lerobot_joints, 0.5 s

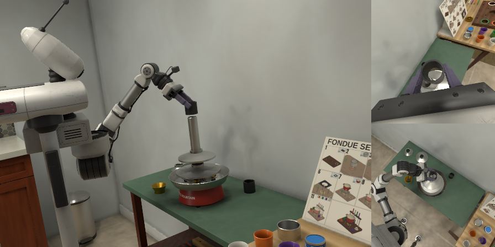R joints -79 90 42 107 70 89 2, 678 130 438, 56 -45 -70, -63 -78 -1, 50. Torso joints 565. Base. Camera 124 -1309 652, 34 92 -19, 93 -36 -11
{"j1.pos": -78.9, "j2.pos": 90.1, "j3.pos": 42.4, "j4.pos": 107.4, "j5.pos": 69.9, "j6.pos": 88.9, "j7.pos": 2.2, "grip.pos": 46, "t1.pos": 565.3, "forward.pos": 0.0, "left.pos": 0.0, "turn_left.pos": 0.0}

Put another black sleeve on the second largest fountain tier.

{"j1.pos": -80.5, "j2.pos": 87.6, "j3.pos": 42.3, "j4.pos": 104.2, "j5.pos": 71.2, "j6.pos": 91.1, "j7.pos": 7.1, "grip.pos": 33, "t1.pos": 565.3, "forward.pos": 0.0, "left.pos": 0.0, "turn_left.pos": 0.0}
